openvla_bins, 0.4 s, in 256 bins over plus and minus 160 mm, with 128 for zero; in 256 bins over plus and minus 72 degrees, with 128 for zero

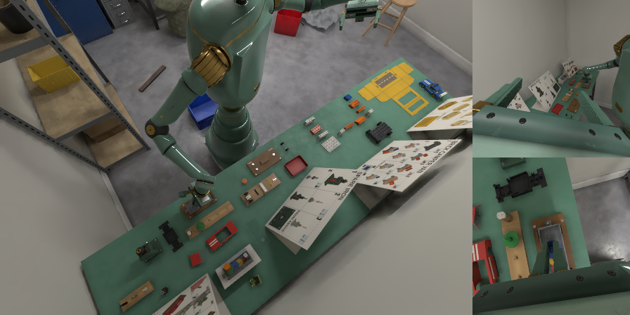R -198 217 1017, -34 57 75, -57 -76 31, 9. L 486 -529 842, -33 90 -30, -88 -19 43, 110. Base. Camera 1092, 2 -38 -93

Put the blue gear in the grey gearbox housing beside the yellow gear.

127 131 135 128 128 128 1 128 128 128 128 128 128 255 128 128 128
